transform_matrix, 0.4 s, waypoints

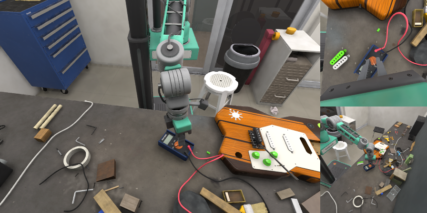R 24 -656 68, 12 -8 -99, 23 -97 10, 19. Camera -51 -974 601, 0 68 -74, 100 -1 -1
matrix: 0.965 0.230 0.124 0.024 0.241 -0.968 -0.078 -0.656 0.102 0.105 -0.989 0.068; gripper: 0.019

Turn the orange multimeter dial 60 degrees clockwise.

matrix: 0.895 0.439 0.085 0.021 0.443 -0.895 -0.043 -0.654 0.057 0.076 -0.995 0.051
